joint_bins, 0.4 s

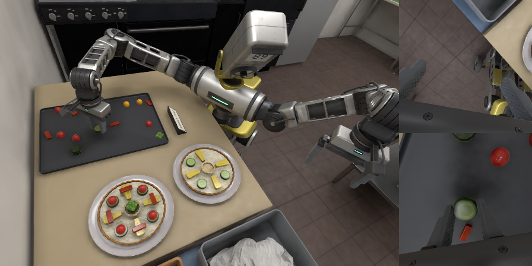R joints 124 51 -114 89 -70 94 22, 469 -300 48, 0 0 -100, 21 -98 0, 33. L joints 11 132 14 89 134 -112 9, 292 413 235, 0 0 -100, 0 -100 0, 110. Torso joints 247. Base. Camera 772 232 675, -61 -27 -74, -54 83 14

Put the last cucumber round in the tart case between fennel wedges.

142 107 134 160 149 123 178 73 128 128 128 128 128 128 128 255 128 128 128 128
